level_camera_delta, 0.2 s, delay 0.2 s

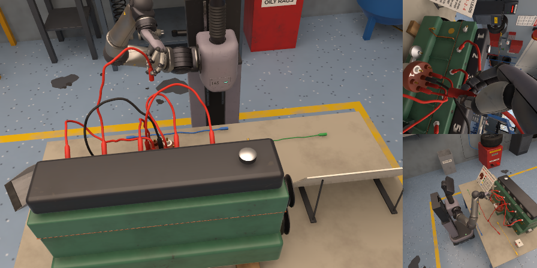R -180 650 897, -37 77 -53, 82 -1 -58, 7, tips 14 36 104, 19 56 106, 4 56 106, -8 32 49. Base. Camera 1102, -3 72 69, 100 4 0

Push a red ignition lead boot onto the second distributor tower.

R556575482500508500493t501517492i499492498m500490496r500500500 B500500500
